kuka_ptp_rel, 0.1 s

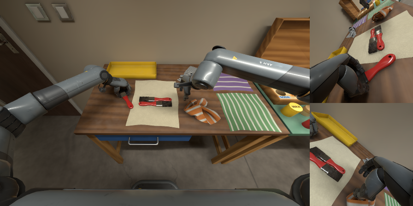R joints 61 73 -60 117 -125 68 -117, 531 -146 976, 1 0 -100, 100 0 1, 46, tips 17 16 123, 26 79 125, 6 78 124, -15 78 121. L joints 47 58 -54 91 90 -50 -30, 624 193 866, 0 0 -100, -50 87 0, 31, tips 17 -20 124, 25 -67 125, 6 -67 124, -14 -66 121. Torso joints 668. Base. Head 0 52. Camera 125 0 1416, 62 0 -79, 0 -100 0

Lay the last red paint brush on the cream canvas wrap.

R: PTP_REL {A1 0.00, A2 0.05, A3 0.02, A4 0.08, A5 0.00, A6 0.01, A7 0.04}
R: GRIP(46.3)
L: PTP_REL {A1 0.14, A2 0.38, A3 0.19, A4 0.50, A5 0.09, A6 -0.27, A7 0.33}
L: GRIP(15.6)
